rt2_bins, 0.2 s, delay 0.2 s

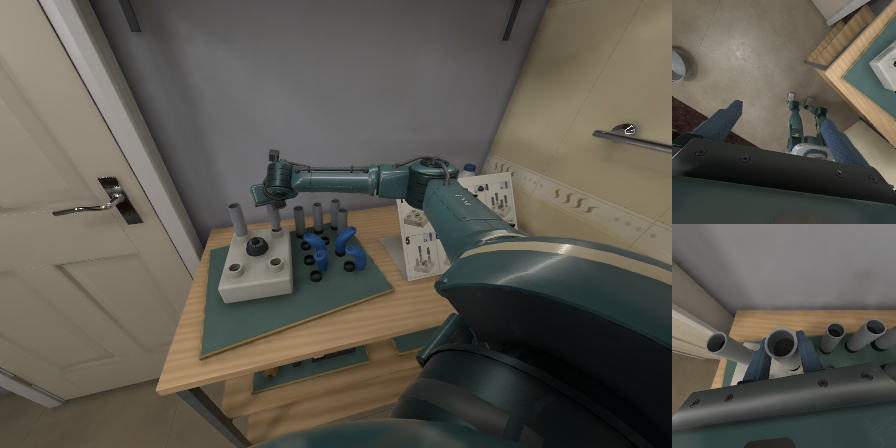R 667 -295 215, 76 -16 -63, -20 -98 0, 34. L 435 323 496, 0 0 -100, 0 -100 0, 110. Base. Head -41 36. Camera 95 -57 548, 61 -53 -58, -66 -75 0

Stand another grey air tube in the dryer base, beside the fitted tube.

0 127 128 126 128 128 130 190 128 128 128 128 128 128 0 128 128 128 128 128
